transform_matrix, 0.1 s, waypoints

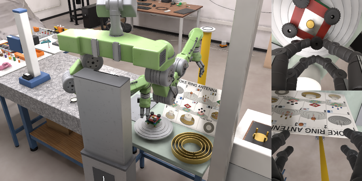R 590 -214 345, 0 0 -100, 0 100 0, 100, tips 18 -58 146, 18 58 147, -18 58 147, -18 -58 147. L 293 -16 123, 0 1 -100, -94 -33 0, 17, tips 19 16 145, 18 -17 145, -18 -6 145, -18 3 145. Base. Camera -971 -641 1139, 76 41 -50, 47 -88 -2
right matrix: -1.000 0.000 -0.002 0.590 0.000 1.000 -0.001 -0.214 0.002 -0.001 -1.000 0.345; gripper: 0.100; thumb: 0.018 -0.058 0.146; index: 0.018 0.058 0.147; middle: -0.018 0.058 0.147; ring: -0.018 -0.058 0.147
left matrix: 0.333 -0.943 0.000 0.293 -0.943 -0.333 0.006 -0.016 -0.006 -0.002 -1.000 0.123; gripper: 0.017; thumb: 0.019 0.016 0.145; index: 0.018 -0.017 0.145; middle: -0.018 -0.006 0.145; ring: -0.018 0.003 0.145
base: 0.000 0.000 0.000

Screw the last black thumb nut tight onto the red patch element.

right matrix: -1.000 0.000 -0.001 0.590 0.000 1.000 -0.001 -0.214 0.001 -0.001 -1.000 0.344; thumb: 0.018 -0.058 0.147
left matrix: -0.114 -0.994 0.002 0.301 -0.994 0.114 0.002 -0.015 -0.002 -0.001 -1.000 0.125; gripper: 0.002; thumb: 0.018 -0.018 0.124; index: 0.018 0.031 0.110; middle: -0.018 0.038 0.106; ring: -0.018 -0.042 0.104
base: 0.000 0.000 -0.001
